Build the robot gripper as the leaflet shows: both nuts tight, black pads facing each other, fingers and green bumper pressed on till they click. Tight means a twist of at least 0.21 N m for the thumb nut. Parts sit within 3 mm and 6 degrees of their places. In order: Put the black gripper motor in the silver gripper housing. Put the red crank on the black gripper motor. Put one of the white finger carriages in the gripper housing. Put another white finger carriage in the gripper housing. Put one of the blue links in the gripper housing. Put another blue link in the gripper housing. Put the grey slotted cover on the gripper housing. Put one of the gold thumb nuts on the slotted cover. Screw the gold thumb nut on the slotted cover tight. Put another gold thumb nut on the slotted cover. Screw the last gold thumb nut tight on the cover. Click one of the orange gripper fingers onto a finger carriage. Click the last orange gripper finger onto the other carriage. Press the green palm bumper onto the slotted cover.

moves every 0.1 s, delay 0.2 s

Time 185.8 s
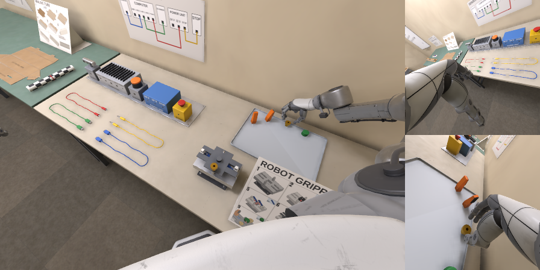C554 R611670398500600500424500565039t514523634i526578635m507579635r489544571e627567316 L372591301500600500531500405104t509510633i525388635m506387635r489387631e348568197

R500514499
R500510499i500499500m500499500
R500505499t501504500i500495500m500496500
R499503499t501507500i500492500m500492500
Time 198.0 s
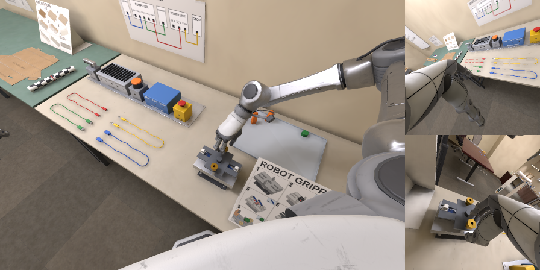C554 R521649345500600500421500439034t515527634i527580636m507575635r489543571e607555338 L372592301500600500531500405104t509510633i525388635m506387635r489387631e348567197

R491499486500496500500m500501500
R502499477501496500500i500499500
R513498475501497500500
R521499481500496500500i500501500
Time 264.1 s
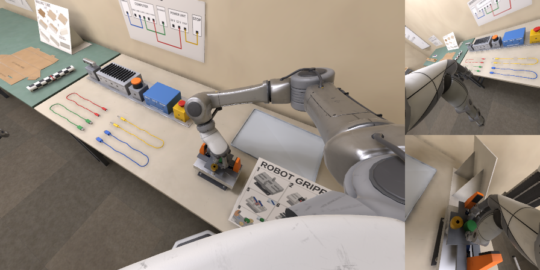C554 R515654332503600496557495418027t515530633i527574636m504573635r489546560e575580346 L372592301500600500531500405104t509510633i525388635m506387635r489387631e348567197

Rt499491501m502501500r500499506
Ri500498500r500499505
Rr500499504
Ri500499500
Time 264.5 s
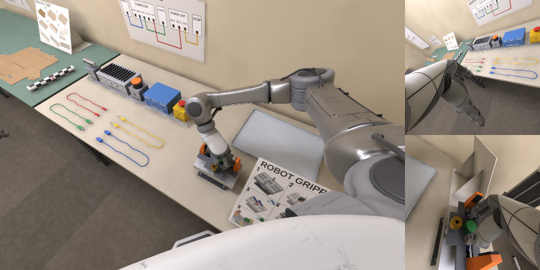C554 R515653332503600496557495418042t514521634i526580635m506579635r489544568e575580347 L372592301500600500531500405104t509510633i525388635m506387635r489387631e348567197

hold
Rt499497500
hold
Rt500498501
R501498500
R502489500t500499501
R501477500t500501500
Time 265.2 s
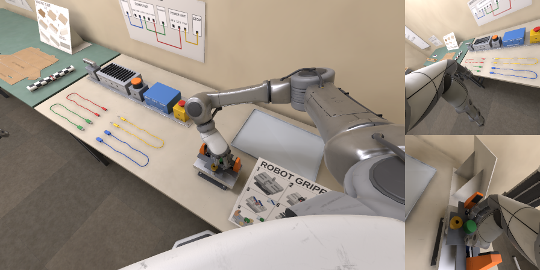C554 R515653332503600496557495418042t514521634i526579635m506579635r489544571e575580347 L372592301500600500531500405104t509510633i525388635m506387635r489387631e348567197

R499465501t501503499e499475508
R495458503e494466511
R488460507e488467511
R480466512t500501500e478470511
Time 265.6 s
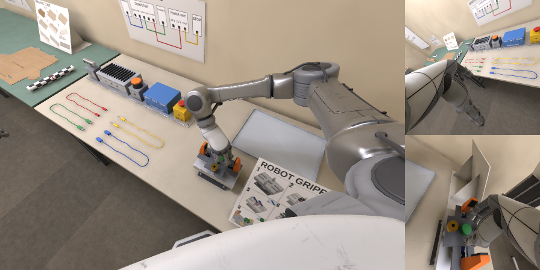C554 R514642332503600496557495418041t514521634i526579635m506579635r489544571e575570349 L372592301500600500531500405104t509510633i525388635m506387635r489387631e348567197

R469472519e468478510
R462476523e459479509
R460481523e457480507
R465483521e462482504
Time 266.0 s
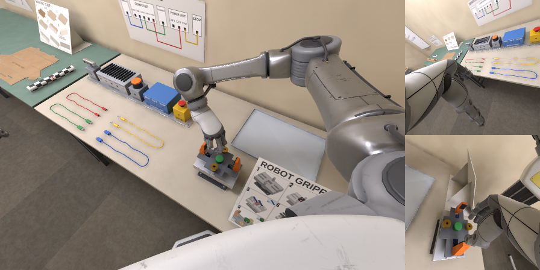C554 R504629339503600495557494418040t514523634i526579635m506579635r489544571e563560354 L372592301500600500531500405104t509510633i525388635m506387635r489387631e348567197

R476487514e472485502
R486490509e481484501
R495494504e488490501
Re497495500
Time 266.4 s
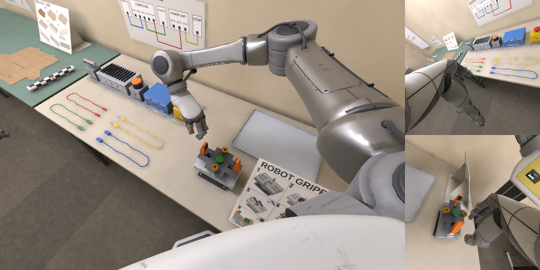C554 R491623346504600495557494418040t514523634i526579635m506579635r489544571e551553355 L372592301500600500531500405104t509510633i525388635m506387635r489387631e349567196

hold
hold
R501499499
R501499499
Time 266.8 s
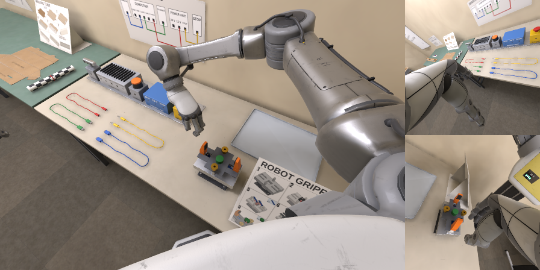C554 R490621347503600496557495418040t514523634i526579635m506579635r489544571e550551355 L372591301500600500531500405104t509510633i525388635m506387635r489387631e349567197

hold
hold
hold
hold
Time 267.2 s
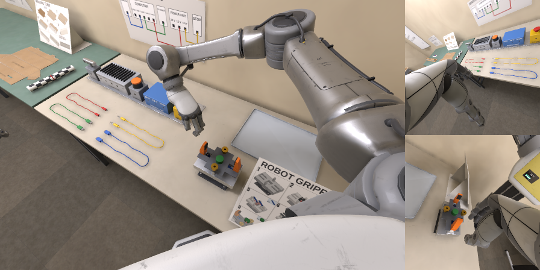C554 R490621347503600496557495418040t514523634i526579635m506579635r489544571e550551355 L372592301500600500531500405104t509510633i525388635m506387635r489387631e349567197

hold
hold
hold
hold
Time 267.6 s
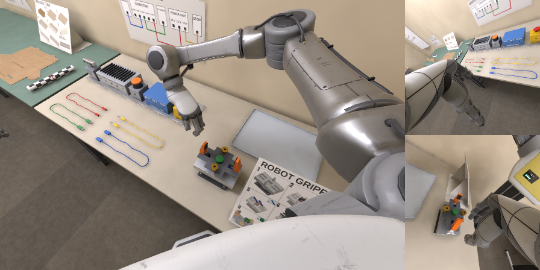C554 R490621347503600496557495418040t514523634i526579635m506579635r489544571e550551355 L372592301500600500531500405104t509510633i525388635m506387635r489387631e349567197

done
